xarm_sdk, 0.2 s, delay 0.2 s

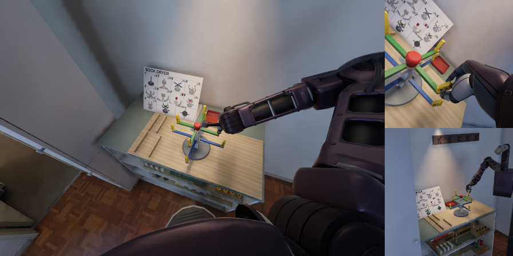R 429 -199 254, 2 2 -100, 93 -37 1, 12, tips 13 22 104, 13 56 105, 5 37 62, -8 34 56, -18 33 50. Base. Camera 123 -17 713, 59 -12 -80, -20 -98 0
arm.set_servo_cartesian([429.1, -198.8, 254.4, 179.7, -1.5, 68.0])
arm.set_gripper_position(122)
arm.move_thumb(12.8, 22.1, 104.1)
arm.move_index(13.2, 55.9, 105.0)
arm.move_middle(5.1, 36.6, 62.0)
arm.move_ring(-8.3, 33.5, 55.7)
arm.move_little(-18.0, 33.0, 50.5)
base.move(0.0, 0.0, 0.0)

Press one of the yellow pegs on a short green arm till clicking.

arm.set_servo_cartesian([429.2, -198.9, 254.3, 179.7, -1.5, 68.0])
arm.set_gripper_position(36)
arm.move_thumb(12.8, 28.0, 104.1)
arm.move_index(13.2, 50.6, 105.1)
arm.move_middle(5.8, 36.6, 62.2)
arm.move_little(-17.7, 33.0, 50.6)
